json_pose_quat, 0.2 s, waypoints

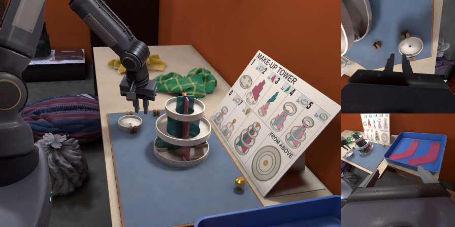R 354 -363 275, 66 54 -52, 58 -81 -11, 110. L 416 410 82, 11 30 -95, -93 36 0, 20. Camera 348 -528 600, 15 86 -49, 99 -15 5
{"right": {"position": [0.354, -0.363, 0.275], "rotation": [0.195, -0.838, -0.240, -0.450], "gripper": 0.110}, "left": {"position": [0.416, 0.410, 0.082], "rotation": [0.134, -0.557, 0.815, 0.094], "gripper": 0.020}}

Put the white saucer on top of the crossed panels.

{"right": {"position": [0.354, -0.364, 0.275], "rotation": [0.194, -0.838, -0.240, -0.450]}, "left": {"position": [0.413, 0.413, 0.073], "rotation": [0.133, -0.565, 0.809, 0.094]}}
